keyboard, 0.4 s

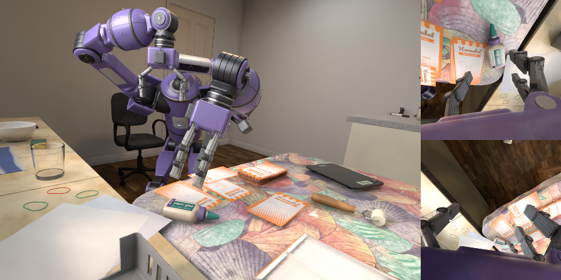R -161 62 824, 0 100 0, 100 0 -4, 128. L -24 203 526, -27 96 -9, -19 -14 -97, 90. Camera 307, 2 23 97, 100 -8 0

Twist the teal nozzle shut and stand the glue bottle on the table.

L> a6 f4 s7 e2 l1
